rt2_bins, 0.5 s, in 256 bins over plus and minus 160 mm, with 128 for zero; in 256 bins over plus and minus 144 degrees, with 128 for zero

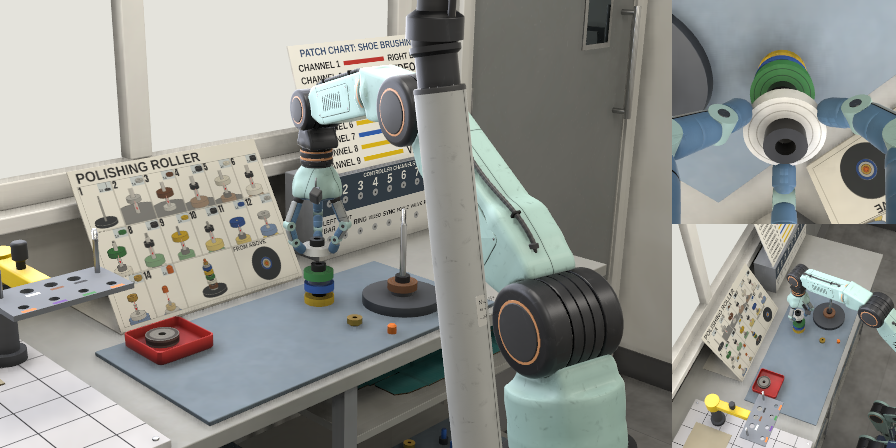R 597 -129 921, -1 0 -100, 94 35 -1, 49, tips 0 -32 146, 28 17 146, -28 16 146. Base. Camera -673 877 1457, 74 -61 -29, -64 -77 0

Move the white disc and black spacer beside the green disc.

0 125 131 113 128 128 128 196 128 120 131 137 133 131 117 134 132 128 128 128
